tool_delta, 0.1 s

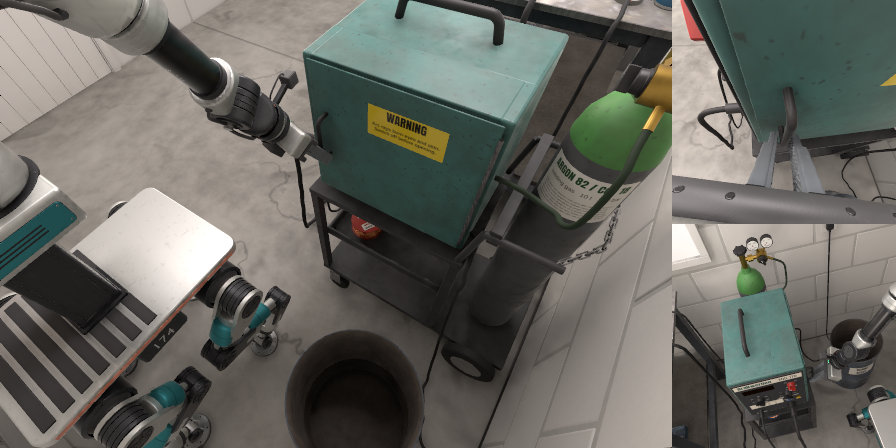R -69 589 588, 43 83 37, 65 0 -76, 20. Camera 1327, -5 83 56, 100 6 0

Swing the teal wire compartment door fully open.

R500500500500500500481
